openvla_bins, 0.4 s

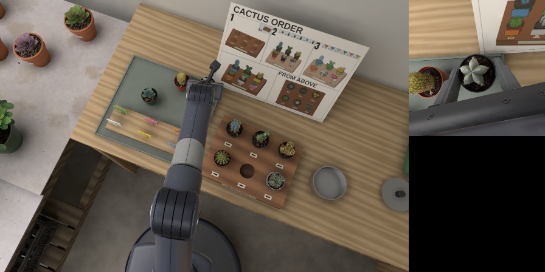R 10 -176 1056, 9 -31 94, 99 15 -5, 55. Base. Camera 1048, 0 -27 -96

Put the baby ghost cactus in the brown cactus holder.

137 131 64 128 130 136 113 128 128 128
